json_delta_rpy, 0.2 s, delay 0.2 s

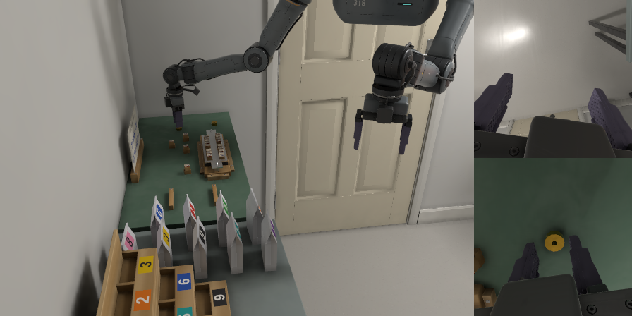R 43 -766 37, 0 0 -100, -81 -59 0, 39. L 565 29 291, 0 0 -100, 0 -100 0, 94. Base. Camera 1543 -15 773, -83 -27 -48, -30 95 -2

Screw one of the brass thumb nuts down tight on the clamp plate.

{"right": {"position": {"x": 0.1, "y": -0.1, "z": -7.4}, "grip": 0.16}}
